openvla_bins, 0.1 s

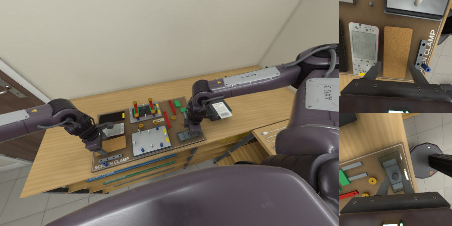R 114 102 622, 0 59 81, 7 81 -59, 34. L -340 166 592, 0 59 81, 31 77 -56, 80. Base. Camera 626, 0 -59 -81

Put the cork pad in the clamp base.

128 128 128 128 128 128 79 128 131 132 128 128 128 186 128 128 128
